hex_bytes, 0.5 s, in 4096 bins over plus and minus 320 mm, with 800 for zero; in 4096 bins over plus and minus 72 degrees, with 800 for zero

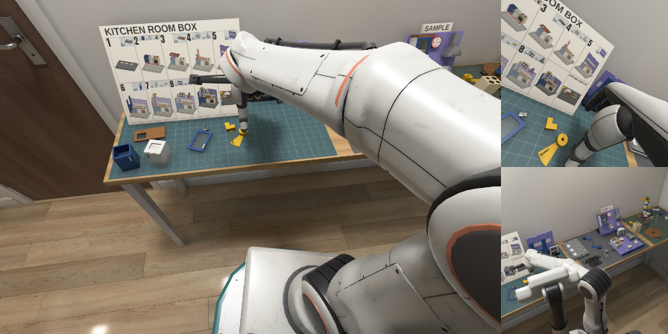R -13 476 544, 1 100 9, 8 -9 99, 81, tips 21 -5 176, 22 132 178, 9 62 105, -14 57 94, -30 55 85. Base. Camera 581, 0 83 56, 100 0 0

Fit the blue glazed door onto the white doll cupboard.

91A7707EC8287F5B988FD8018358018017737CD800800800800800800800800800800800800
